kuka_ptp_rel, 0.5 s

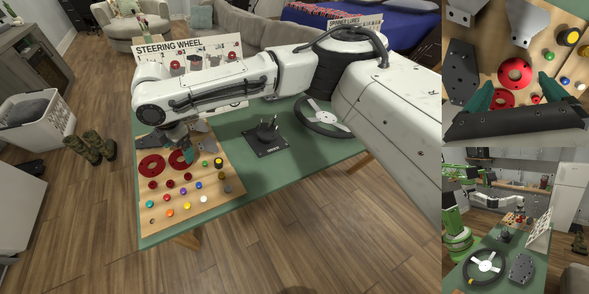R joints 25 91 -98 106 89 -82 -39, 834 182 53, -1 0 -100, -87 -50 1, 94. Torso joints 377. Base. Camera 512 166 436, 58 -24 -78, -39 -92 0

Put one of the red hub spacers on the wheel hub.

PTP_REL {A1 -0.18, A2 -1.55, A3 -1.24, A4 -0.49, A5 -1.77, A6 0.78, A7 -0.56}
